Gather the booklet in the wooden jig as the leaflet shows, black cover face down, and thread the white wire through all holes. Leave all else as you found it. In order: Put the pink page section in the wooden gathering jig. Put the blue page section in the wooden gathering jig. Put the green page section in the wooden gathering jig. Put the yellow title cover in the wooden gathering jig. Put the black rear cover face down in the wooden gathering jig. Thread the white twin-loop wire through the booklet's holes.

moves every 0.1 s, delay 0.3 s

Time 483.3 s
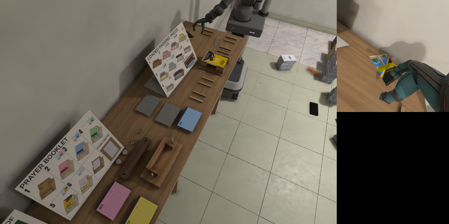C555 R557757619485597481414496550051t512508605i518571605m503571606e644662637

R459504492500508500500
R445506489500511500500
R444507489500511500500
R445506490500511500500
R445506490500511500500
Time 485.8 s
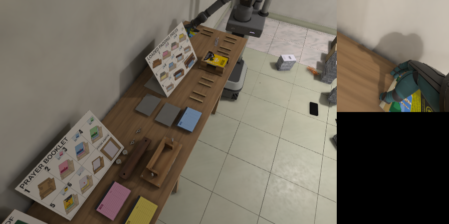C555 R532772625482597482420496559052t513507605i518571605m504571605e623678627

R522501524500492499500
R520500523500492499500
R512498514
R504495505500497500500
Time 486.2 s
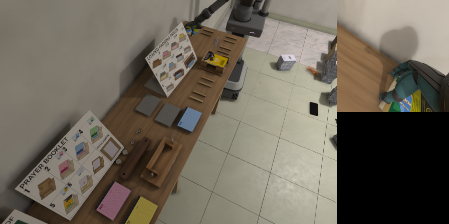C555 R541772633485597481414496551052t513507605i518571605m503571605e628674627

Rm501500500
R499497499
R500499499
hold
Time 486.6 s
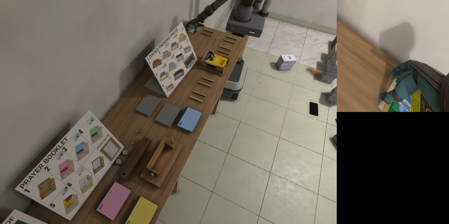C555 R545771639486597480410497544052t513507605i518571605m503571605e630671629

hold
hold
hold
R500500499
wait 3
R502487504499511496500t500505500i500495500m500494500
